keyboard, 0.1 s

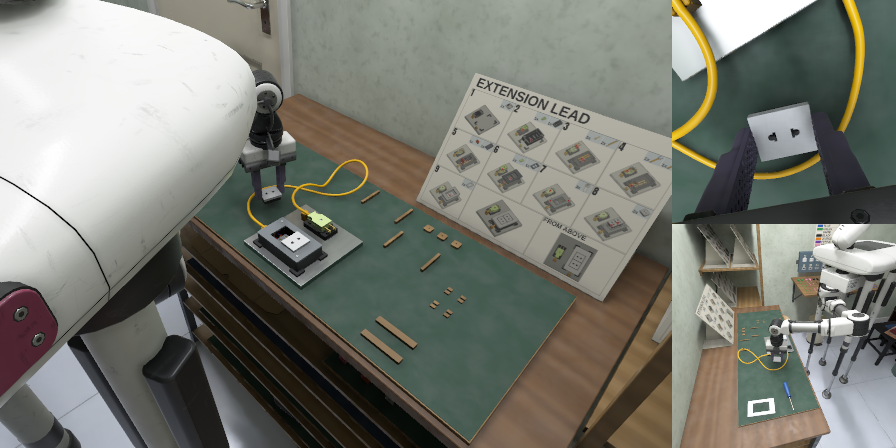R -130 585 791, -2 100 0, -87 -2 -50, 41. Base. Camera 636, 2 65 76, 100 -2 0

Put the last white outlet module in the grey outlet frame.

> r14 s1 x10
